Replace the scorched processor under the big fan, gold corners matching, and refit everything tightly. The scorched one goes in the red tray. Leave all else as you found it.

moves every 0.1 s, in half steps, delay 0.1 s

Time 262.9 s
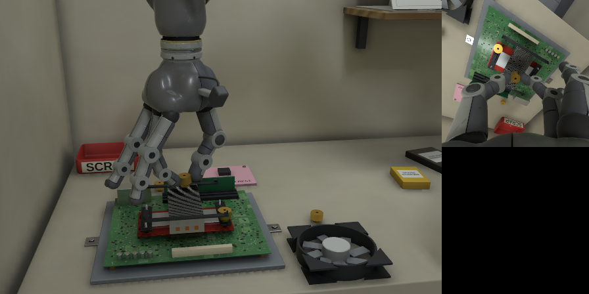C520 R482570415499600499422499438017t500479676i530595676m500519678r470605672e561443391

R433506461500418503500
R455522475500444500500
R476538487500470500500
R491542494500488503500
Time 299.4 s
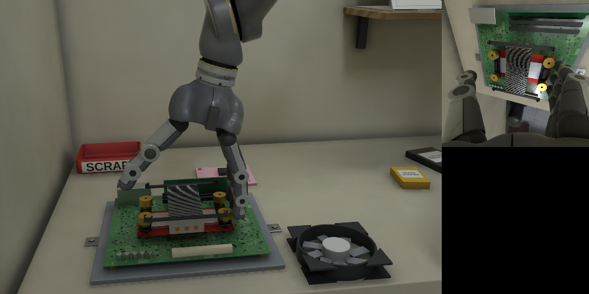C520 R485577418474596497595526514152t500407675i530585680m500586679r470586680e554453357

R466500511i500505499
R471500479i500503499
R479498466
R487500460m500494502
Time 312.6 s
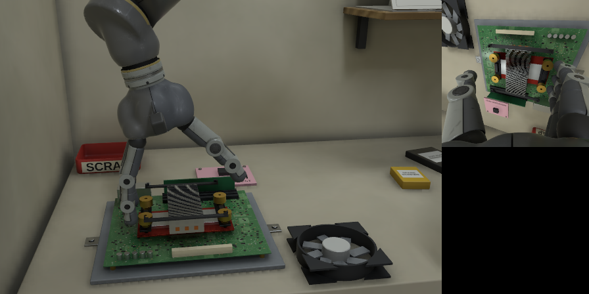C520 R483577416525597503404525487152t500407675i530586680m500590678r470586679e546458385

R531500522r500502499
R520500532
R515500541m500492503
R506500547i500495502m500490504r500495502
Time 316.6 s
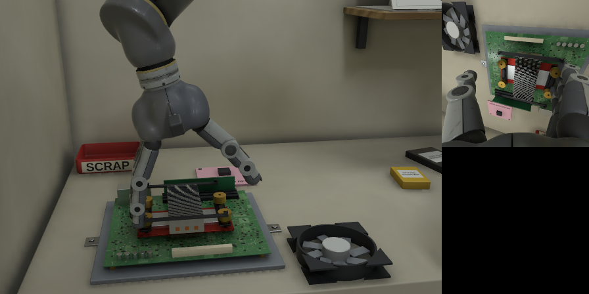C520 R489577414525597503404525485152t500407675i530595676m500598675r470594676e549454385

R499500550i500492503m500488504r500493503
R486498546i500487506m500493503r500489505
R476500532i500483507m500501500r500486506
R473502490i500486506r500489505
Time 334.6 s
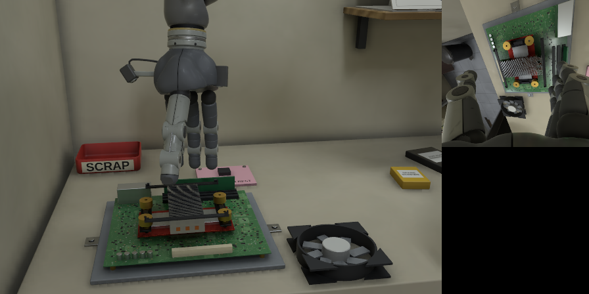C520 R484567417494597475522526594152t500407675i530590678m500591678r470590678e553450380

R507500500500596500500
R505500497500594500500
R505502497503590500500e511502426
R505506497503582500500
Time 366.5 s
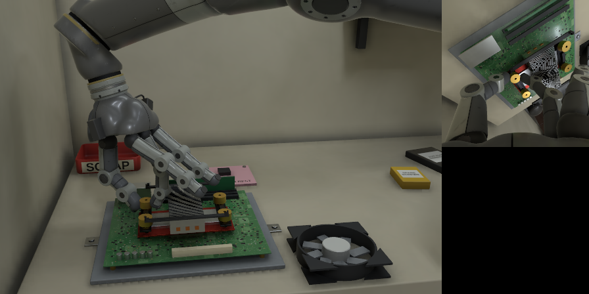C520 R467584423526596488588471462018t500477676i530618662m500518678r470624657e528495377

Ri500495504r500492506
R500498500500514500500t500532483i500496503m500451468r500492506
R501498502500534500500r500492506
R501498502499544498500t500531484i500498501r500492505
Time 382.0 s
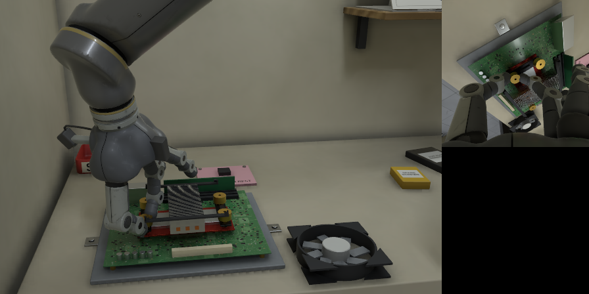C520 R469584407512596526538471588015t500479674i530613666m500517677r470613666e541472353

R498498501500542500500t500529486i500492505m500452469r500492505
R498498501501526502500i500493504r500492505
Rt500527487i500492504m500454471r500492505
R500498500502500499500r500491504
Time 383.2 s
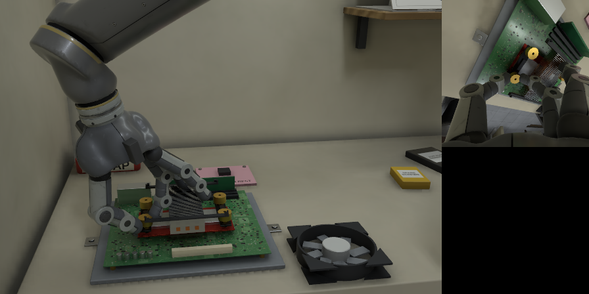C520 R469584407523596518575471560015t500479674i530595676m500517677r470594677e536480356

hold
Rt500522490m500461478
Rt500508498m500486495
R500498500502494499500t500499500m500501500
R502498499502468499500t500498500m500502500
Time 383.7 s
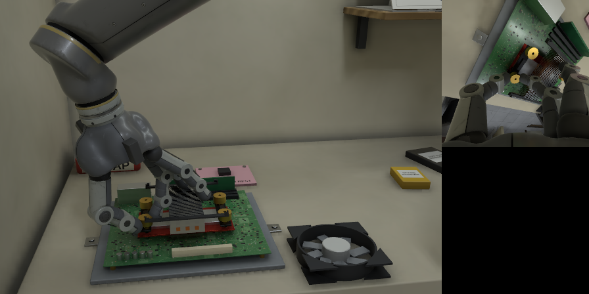C520 R469584407523596518574471560016t500478674i530594677m500518678r470594677e536480356

R502500499500440500500t500498499
R504498499500426500500
R503500498500430500500
R503500498500458500500
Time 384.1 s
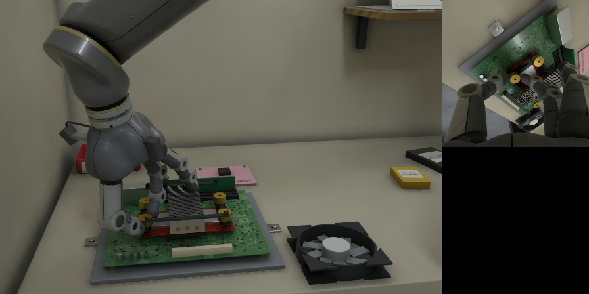C520 R469584407512596526539471587021t500476674i530594677m500520678r470594677e540474354

R502498499500486500500
R500500500
hold
Rt500499502i500530480m500497500r500531480
Rt500500502m500496500
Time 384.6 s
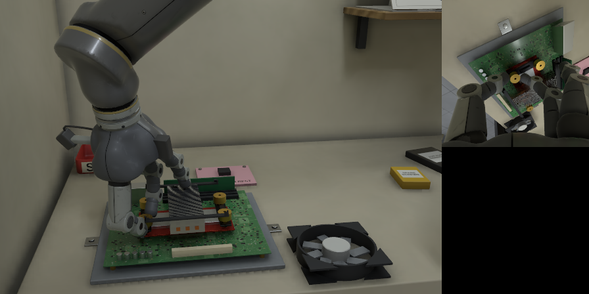C520 R469584407509596528528471591021t500476673i530595677m500520678r470594677e542470353

Rm500501500
Rt500502501
Rt500503501
Rt500504500
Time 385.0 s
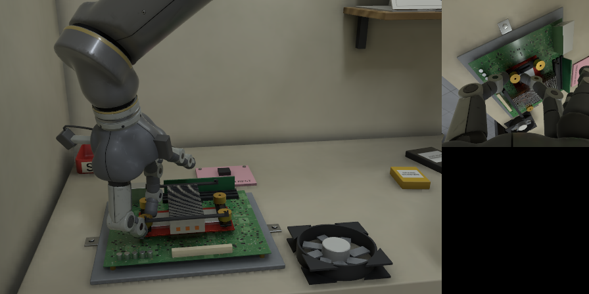C520 R469584407509596528529471591022t500475675i530624658m500520678r470624657e542470353

Rt500505498i500500501m500491497r500499500
Rt500517493i500496504m500471488r500496503
Rt500529486i500493506m500456475r500493506
Rt500532483i500493506m500453470r500492506
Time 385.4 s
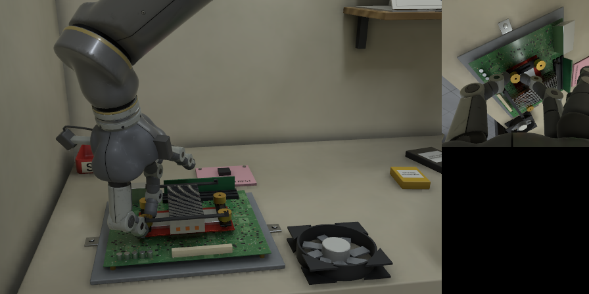C520 R469584407509596527529471591017t500478675i530623659m500518677r470622659e542470353

R498498501500502500500t500533483i500492506m500453470r500492506
R498498501501518502500t500532484i500492506r500492506
R498498501501536502500t500531484i500492506r500492505
R498498501502544499500i500492505r500492505
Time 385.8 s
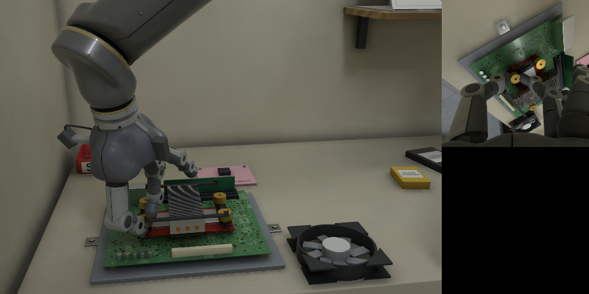C520 R469584407511596526538471588015t500480674i530613666m500518677r470613666e542471353

R498498501502542499500i500492505m500452470r500492505
R500498503500526500500i500492505r500492505
Ri500492505r500492505
Ri500493504r500491504
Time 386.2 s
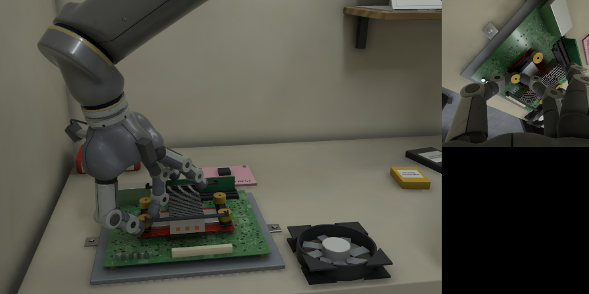C520 R469584407517596522558472576015t500480674i530604672m500518677r470603672e539476355

hold
R500498500502504499500r500495502
R500498503502528499500
R500498503502548499500
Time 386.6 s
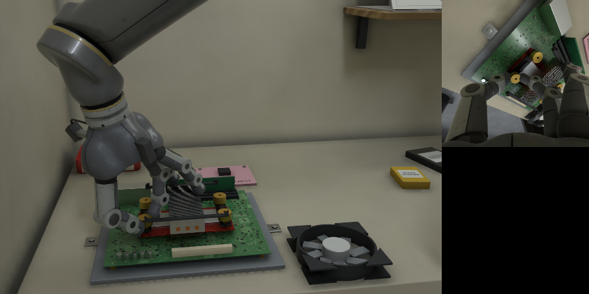C520 R469584407518596522561472574015t500480674i530599675m500518677r470595676e538476355

R500498503502534499500
hold
hold
Rt500523489i500499500m500462479
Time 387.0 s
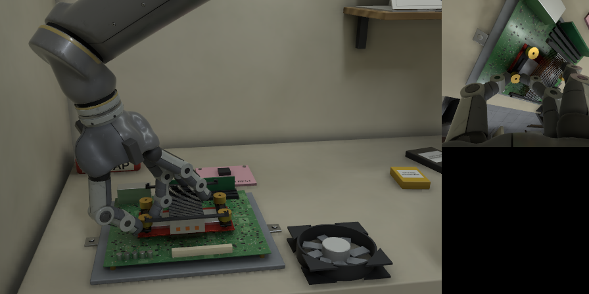C520 R469584407523596518575471560015t500480674i530599675m500518677r470595676e536480356

R501498502500494500500t500508497m500486495
R503498500500468500500t500499500i500501500m500501500e510488483
R502498499502440499500t500498500i500501500m500502500
R502500499502426499500t500498500m500503500
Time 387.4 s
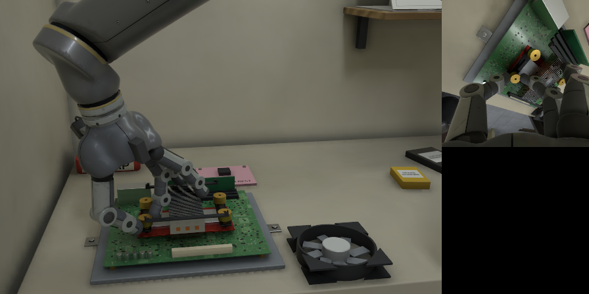C520 R469584407519596521563472572019t500477675i530599675m500519678r470595676e537479355

R504500499500428500500
R504500499500456500500
R503500498
hold
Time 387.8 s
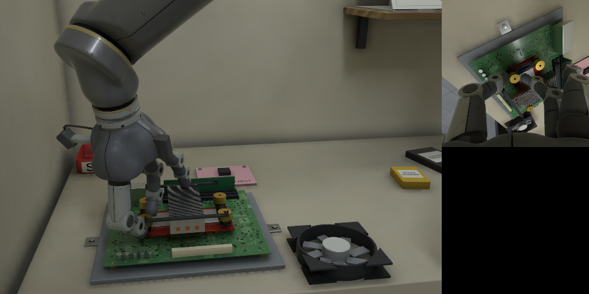C520 R469584407509596527529471591023t500475675i530599675m500521678r470595676e542471353

Rt500501499
Rt500502501i500526482m500497500r500530481
Rt500498501m500496500
Rt500497501
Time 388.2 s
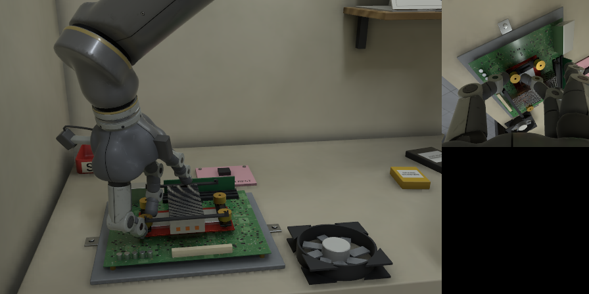C520 R469584407509596528529471591021t500476675i530611668m500520678r470609669e542471352

Rt500499500m500499500
Rt500513496i500500499m500481492r500499500
Rt500526489i500496503m500464480r500495504
Rt500534483i500492506m500453469r500493506
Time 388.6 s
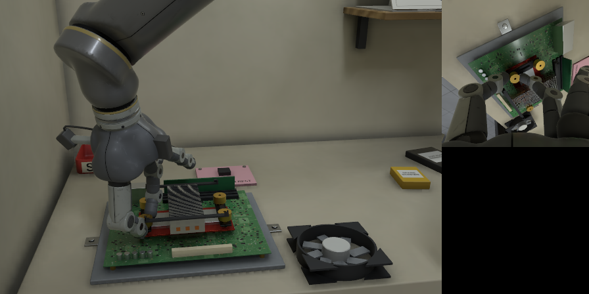C520 R469584407509596528529471591018t500477675i530621660m500517677r470622659e542471352

Rt500531485i500493506r500492506
R498498501501502502500t500531485i500495504m500452469r500492506
R498498501501518502500i500497502r500492506
R498498501500536500500r500492505
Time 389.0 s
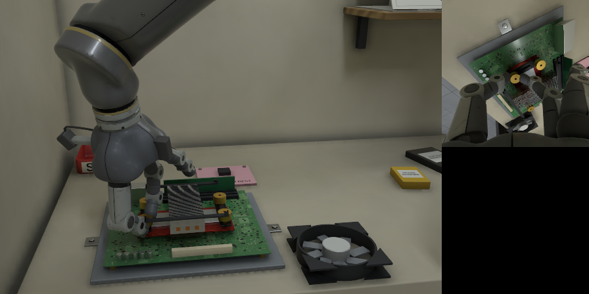C520 R469584407509596527532471590015t500479674i530611668m500517677r470614666e542471352

R498498501502544499500i500498501r500492505
R498498501502542499500i500497502r500492505
R498498501500526500500i500496502r500492505
Ri500496503r500492504
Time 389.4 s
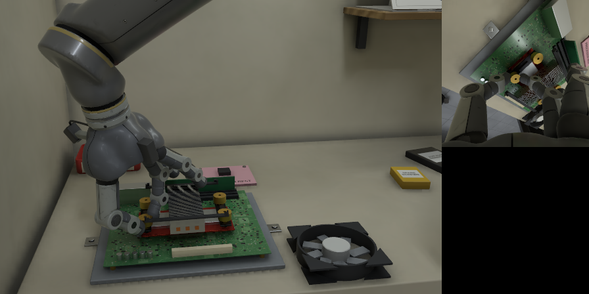C520 R469585407517596523557471577015t500479674i530608670m500517677r470605672e539476353

hold
Ri500497501
R500498500502506499500t500529486i500502498r500496501
R498498501502528499500
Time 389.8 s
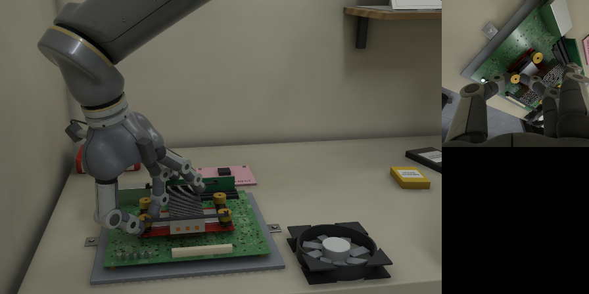C520 R469584407518596522558472576015t500479674i530603674m500517677r470597675e539477354

R498498501502548499500
R500498503503536500500
hold
hold
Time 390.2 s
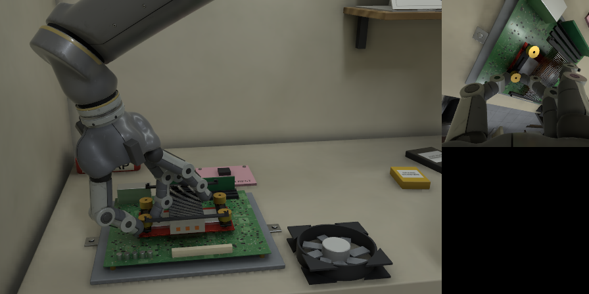C520 R470585407523596518574471560014t500480674i530601674m500517677r470594676e536481355

R500500500500500500500
hold
hold
hold
R500500500500500500500
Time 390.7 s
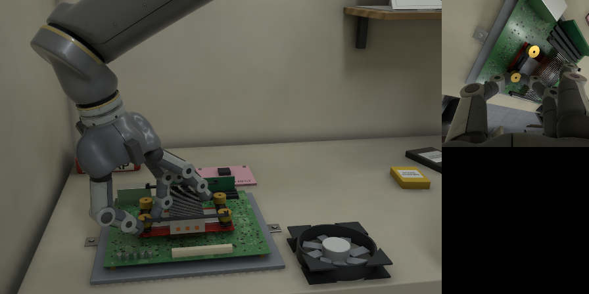C520 R470585406523596518574471561014t500480674i530601674m500517677r470594676e536481355

hold
hold
hold
R500500500500500500500
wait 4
R498498504t500516493i500504498m500471485
R496498505503498500500t500502499i500501500m500497499
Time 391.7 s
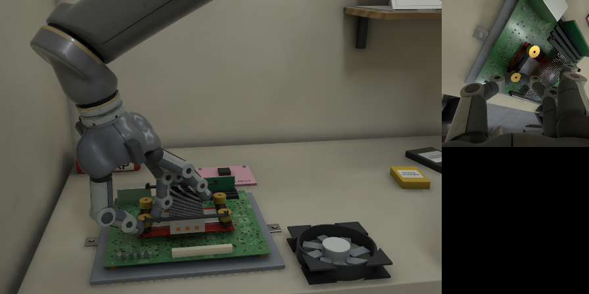C520 R470585406523596517573471562014t500480674i530601674m500517677r470594676e536480355

R496498505503472500500t500499500m500501500
R500498503501440502500t500497500m500502500
R501498502501426502500m500501499
R503498500500430500500t500498500
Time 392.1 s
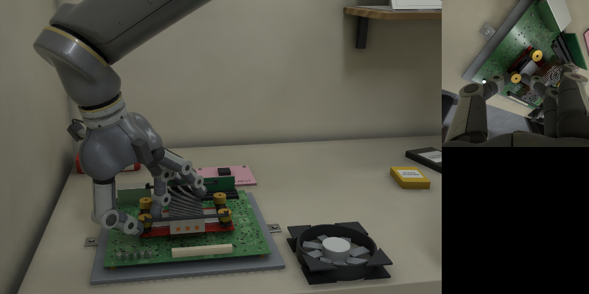C520 R469584407518596523558471577020t500478674i530600675m500521678r470594676e539477354

R503498500502458499500t500498500i500506497m500503499r500506498
R502500499500486500500m500503500
R500500500500498500500
Ri500506496r500506497
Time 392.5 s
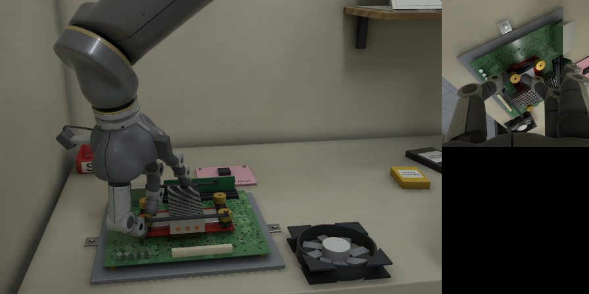C520 R469584407509596527528471591024t500475674i530603673m500522677r470599674e542471353

Rt500499502i500519486m500500501r500525483
Rt500501502i500519485m500497501
hold
Rt500504500m500495500
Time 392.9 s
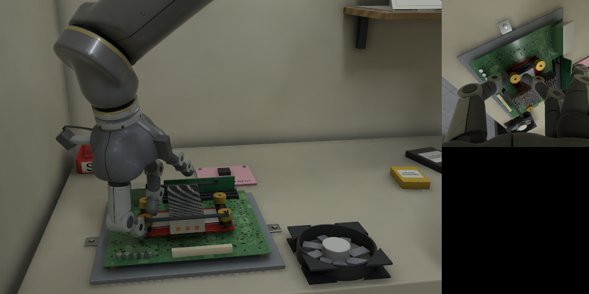C520 R469584407509596528528471591026t500474675i530619662m500523678r470619662e542471353

Rt500501500m500495500
Rm500495500
R500500500t500510497i500503497m500486495r500499501
Rt500523490i500500499m500468483r500496504
R500500500500502500500t500534482i500497503m500453469r500492507
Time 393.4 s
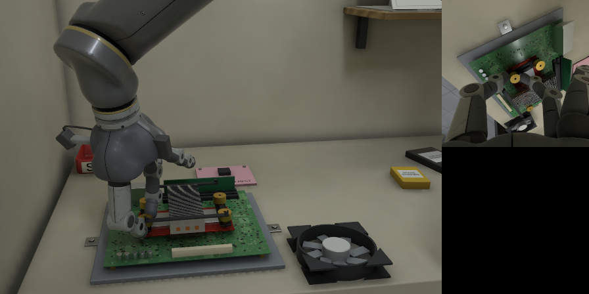C520 R469584407509596528529471591020t500476676i530620661m500518679r470624657e542471353

R500500500500516500500t500534482i500495504m500452468r500491507
R498498501501534502500t500533483i500494504m500452468r500492506
R498498501501542502500t500532484i500494504r500492506
R498498501500542500500i500494504r500492505
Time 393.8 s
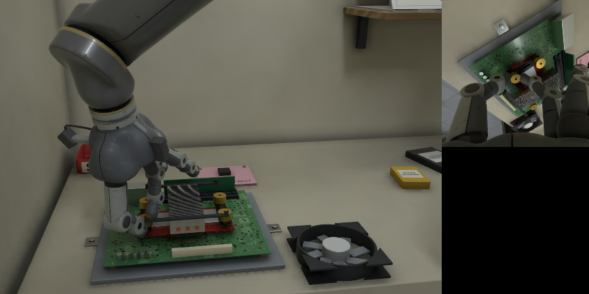C520 R469585407512596526541471587015t500479674i530614666m500518678r470615665e541473353

R500498503502530499500i500493505m500451468r500492505
R501498502502512499500t500531485i500493504r500493504
Ri500496502r500493504
Ri500500499r500493504
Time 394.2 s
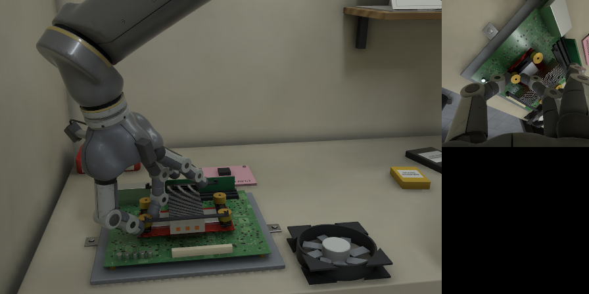C520 R469584407517596523558471576015t500480674i530606672m500518678r470606671e539477354

R501498502502504499500i500498501r500494503
R501498502502524499500i500495503r500496502
R500498503502548499500
R500498503502540499500m500451467r500497501
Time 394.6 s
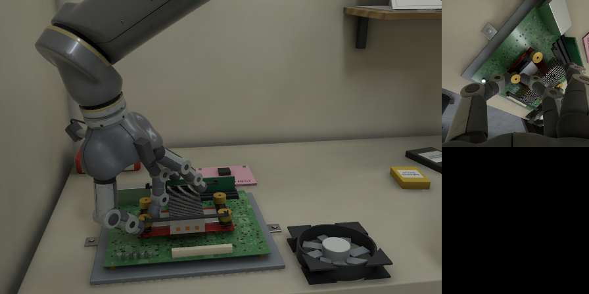C520 R469584407519596521563471572015t500480674i530603673m500518678r470599675e538478354

R496498505503518500500
hold
Rt500529485r500498501
R500500500500500500500
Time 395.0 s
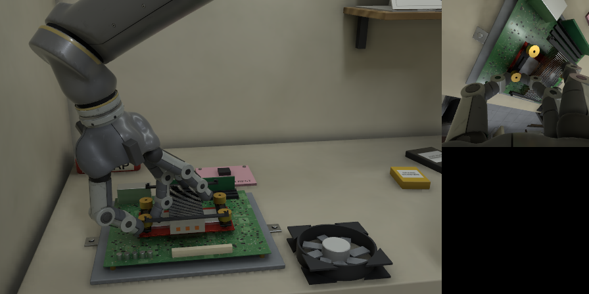C520 R469584406523596518575471560014t500481674i530599675m500518678r470596676e536481355

hold
hold
hold
R500500500500500500500
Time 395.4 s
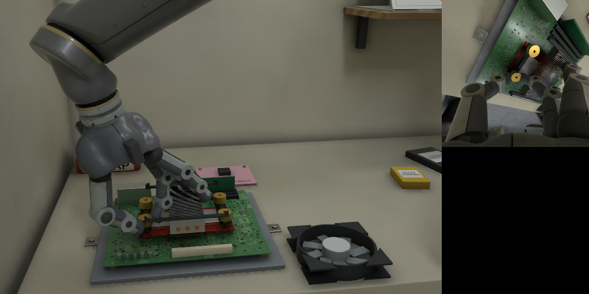C520 R470584406523596517574471560014t500481674i530599675m500518678r470595677e536480355

hold
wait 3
R498498504t500517494m500469485
R497498507503496500500t500502499m500497499
R497498507503468500500t500499500m500501500
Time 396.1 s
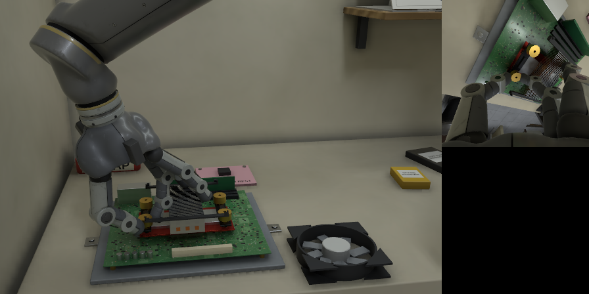C520 R469584406523596517574472561014t500481674i530599675m500518678r470594677e536480356

R499498506503440500500t500498500m500502500
R501498504501428502500t500497499m500502499
R503498500500430500500
R504500499500456500500
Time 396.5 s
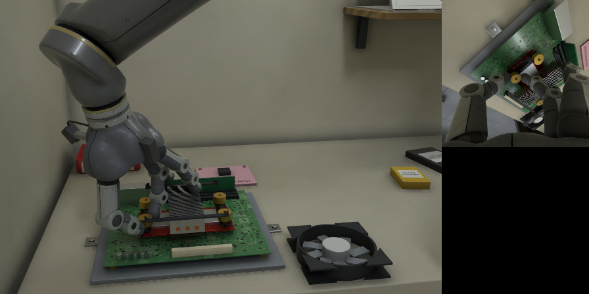C520 R469584407514596525546471584020t500477674i530599675m500521678r470594677e540474353

R502500499
hold
hold
Rt500495502i500526482m500497500r500530480
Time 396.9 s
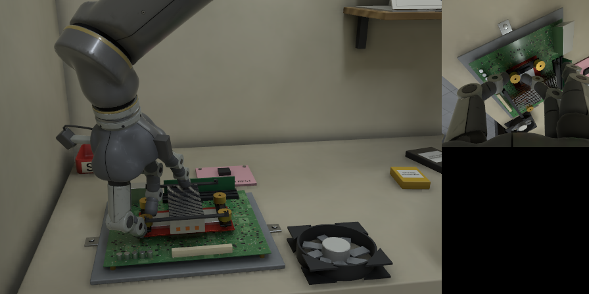C520 R469584407509596527529471591023t500476674i530599675m500522678r470594677e542470353

Rm500496500
hold
Rm500496500
Rt500507498i500502498m500489496r500501500
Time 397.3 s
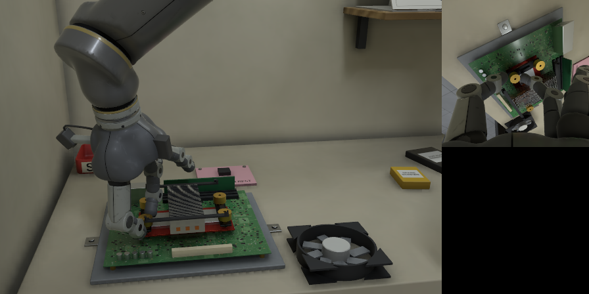C520 R469584407509596527529471591025t500472675i530622660m500520678r470621659e542470353

Rt500519494i500498502m500472487r500497503
Rt500530487i500494505m500457474r500493506
Rt500531486i500491507m500454470r500493506
R498500497500502500500t500531485i500491507m500452469r500492506
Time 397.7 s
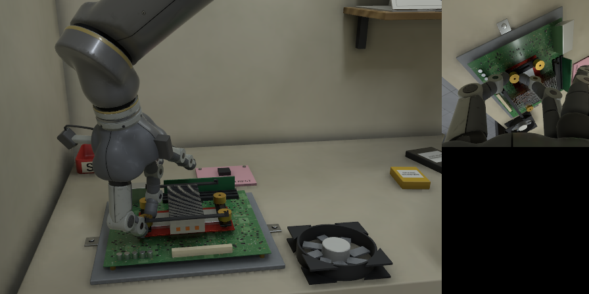C520 R470584407509596527529471591017t500477674i530620661m500516677r470621660e542470353

R497498500500518500500t500530486i500492506r500492506
R497498500500536500500i500492505r500492506
R497498500502544499500i500494504r500492505
R497498500502540499500i500495503r500492505
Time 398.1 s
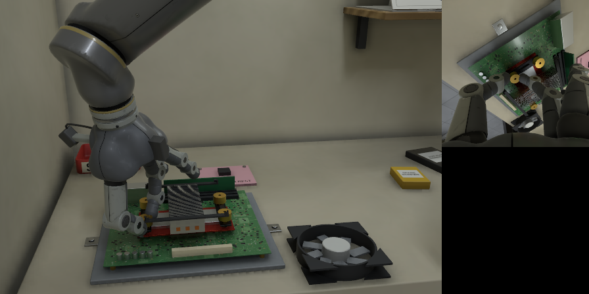C520 R469584407513596525542472586015t500478674i530610669m500516677r470612667e541473353

R499500498501526502500i500494503m500452468r500493504
Ri500496502r500493504
R502500499502502499500t500528487i500496502r500494503
Ri500495502r500495503
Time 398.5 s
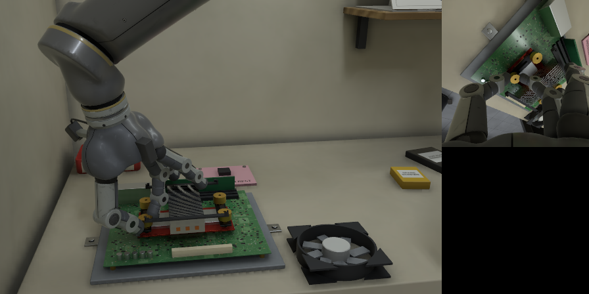C520 R469584407517596523558472576015t500479674i530603673m500517677r470603672e539476354

Rr500496502
R502498499500506500500
R500498500500528500500i500496502
R500498500502548499500
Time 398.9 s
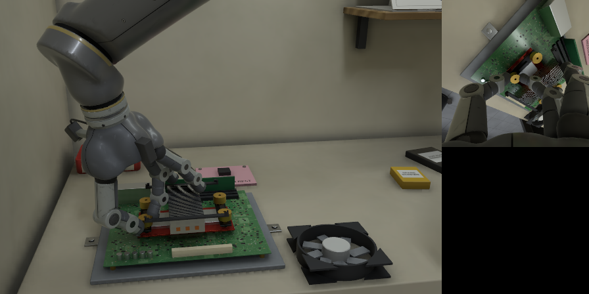C520 R469584407518596522559472576015t500479674i530598675m500517677r470598675e538477354

R498498501502536499500r500498500
R502500496502516499500
hold
R504500495
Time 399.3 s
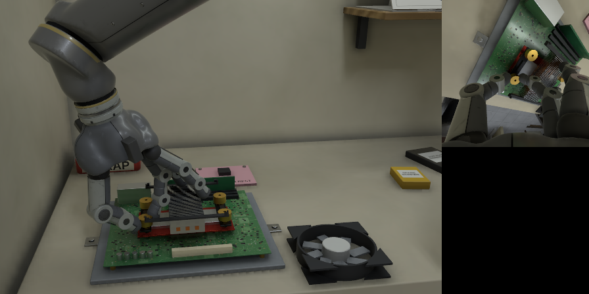C520 R469584408522596518575471560014t500479674i530595676m500517677r470595676e536481356

R502498499500500500500
hold
hold
hold
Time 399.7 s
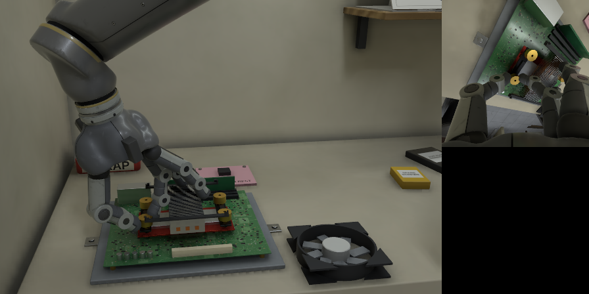C520 R469584408522596518575472560014t500479673i530595676m500516677r470595676e536481356

R500500500500500500500
hold
R502498499
hold
R500500500500500500500
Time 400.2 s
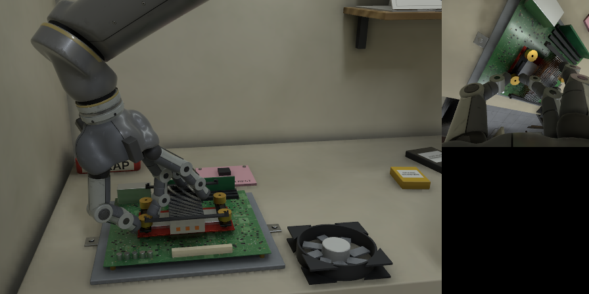C520 R468584408521596518575472560014t500480673i530595676m500516677r470595676e536480356

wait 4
Rt500515494m500470485
Rt500501499m500497499
Rt500499500m500501500
Rt500498500m500502500
Rt500498500m500502499
Rt500498500
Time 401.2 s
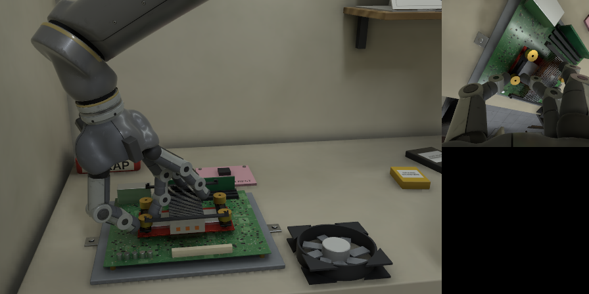C520 R468584408521596517575472560019t500478674i530595676m500520678r470595676e536480357

Rt500498500
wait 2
Rt500502500
Ri500505497m500502500r500505498
Rt500500501i500517491m500504501r500517491
Ri500517491r500518490
R502492499i500514492
